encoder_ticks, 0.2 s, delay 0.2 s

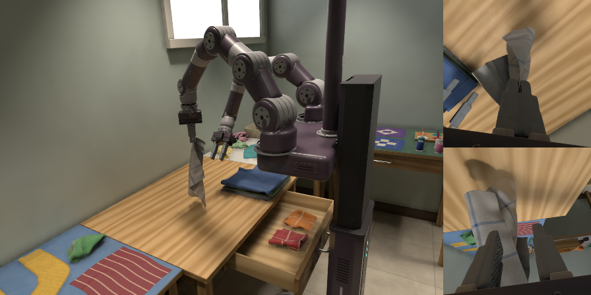R joints 5 46 33 77 60 52 -150, 465 -71 1000, -6 69 -72, -100 -9 0, 37. L joints -16 34 11 88 0 47 -37, 491 61 1125, 0 0 -100, 80 60 0, 2. Torso joints 866. Base. Camera -282 989 1485, 53 -78 -32, -84 -54 -7
2104,2573,2420,2928,2727,2644,342,37,1860,2432,2177,3050,2049,2579,1630,2,866,0,0,2048

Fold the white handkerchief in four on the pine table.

2104,2573,2421,2929,2727,2644,342,37,1861,2433,2177,3046,2052,2575,1756,4,866,0,0,2048
